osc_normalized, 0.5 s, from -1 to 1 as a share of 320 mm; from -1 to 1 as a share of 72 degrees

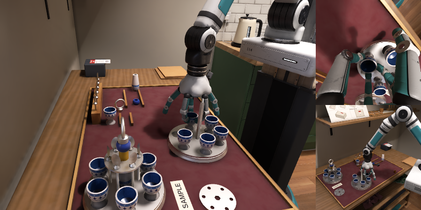R 534 87 72, -1 1 -100, 47 88 0, 38, tips 0 -26 146, 89 -29 145, 15 22 146, -16 22 146, -89 -29 145. Base. Camera 937 601 431, -42 -79 -45, -89 45 4

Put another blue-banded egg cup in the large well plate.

[0.001, 0.001, -0.005, 0.000, 0.000, 0.000, 0.48, 0.000, -0.026, 0.008, 0.000, 0.000, 0.000, 0.016, 0.020, 0.008, -0.013, 0.016, 0.006, 0.000, 0.000, 0.000, 0.000, 0.000, 0.000]
